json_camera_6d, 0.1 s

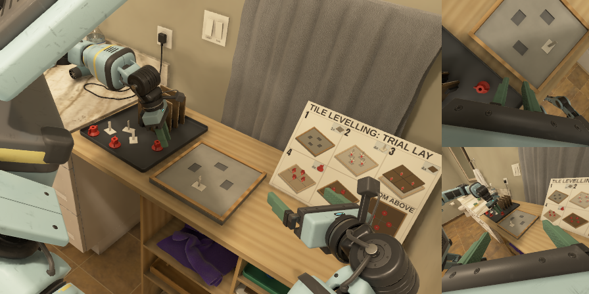R 151 94 637, -30 -32 90, 95 -3 31, 110. L -176 -22 1091, 20 81 56, -8 58 -81, 28. Base. Camera 752, 13 -80 -59
{"right": {"position": [0.151, 0.094, 0.637], "rotation": [0.077, -0.947, -0.312, 0.949, -0.026, 0.313], "gripper": 0.110}, "left": {"position": [-0.176, -0.022, 1.091], "rotation": [0.977, -0.116, -0.181, -0.081, 0.579, -0.811], "gripper": 0.028}, "base": [0.000, 0.000, 0.000]}

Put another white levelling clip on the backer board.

{"right": {"position": [0.150, 0.093, 0.637], "rotation": [0.076, -0.947, -0.311, 0.949, -0.026, 0.313], "gripper": 0.110}, "left": {"position": [-0.223, -0.055, 1.116], "rotation": [0.984, -0.179, -0.021, 0.091, 0.598, -0.796], "gripper": 0.028}, "base": [0.000, 0.000, 0.000]}
